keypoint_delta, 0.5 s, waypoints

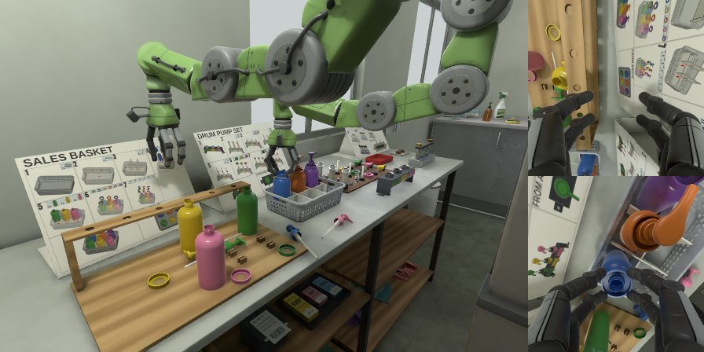R 61 294 948, 0 100 0, 96 0 -28, 27, tips 18 -21 146, 18 22 146, -18 23 146, -18 -21 146. L -273 203 782, 0 100 0, -70 0 72, 62, tips 18 39 146, 18 -39 146, -18 -39 146, -18 39 146. Base. Camera 1276, 0 31 95, 100 0 0

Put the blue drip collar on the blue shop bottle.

R500508501504500497495500499t500499500i500500500m500500500r500500500 L500500500497500503502500496t500501500i500500500m500499500r500500500 B500500500
